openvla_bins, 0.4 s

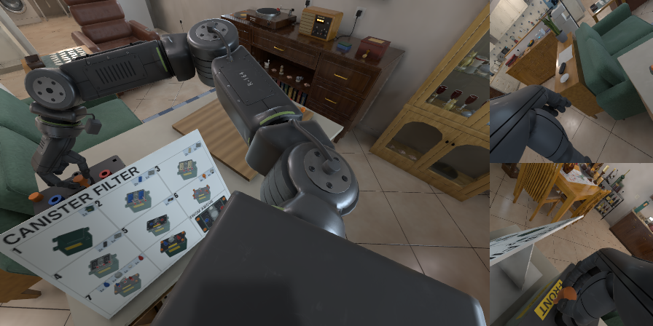R -385 38 417, 1 62 79, -61 63 -48, 13, tips 12 26 104, 19 50 105, 3 52 105, -9 36 47, -18 35 43. L -521 165 74, 0 62 78, 89 36 -28, 81, tips 13 10 103, 18 -89 104, 3 -90 105, -11 -90 102, -24 -88 86. Base. Head -63 52. Camera 1405, 0 -62 -78

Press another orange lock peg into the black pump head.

75 167 111 129 97 91 1 128 128 128 128 128 128 128 128 128 128 128 128 128 128 128 128 128 128 128 128 128 255 128 128 128 128 128 128 128 128 128 128 128 128 128 128 128 128 128 128 128 128
